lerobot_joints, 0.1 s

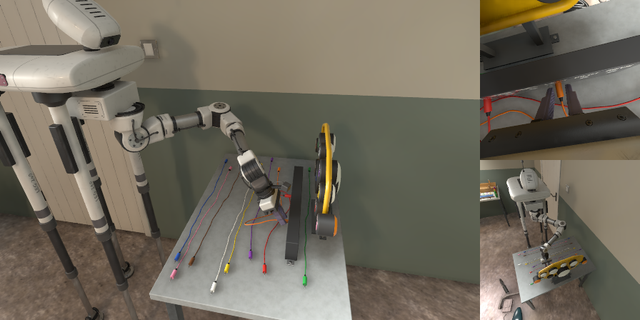R joints -47 91 102 109 -59 -66 -71, 816 -55 806, 50 -1 -87, 0 -100 0, 22. Torso joints 591. Base. Camera 859 -855 1517, -20 84 -50, 98 22 -3
{"j1.pos": -47.3, "j2.pos": 91.3, "j3.pos": 101.6, "j4.pos": 109.3, "j5.pos": -59.0, "j6.pos": -66.2, "j7.pos": -70.8, "grip.pos": 20, "t1.pos": 591.0, "forward.pos": 0.0, "left.pos": 0.0, "turn_left.pos": 0.0}

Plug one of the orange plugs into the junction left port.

{"j1.pos": -47.4, "j2.pos": 91.3, "j3.pos": 101.7, "j4.pos": 109.6, "j5.pos": -58.5, "j6.pos": -66.1, "j7.pos": -71.1, "grip.pos": 22, "t1.pos": 591.0, "forward.pos": 0.0, "left.pos": 0.0, "turn_left.pos": 0.0}
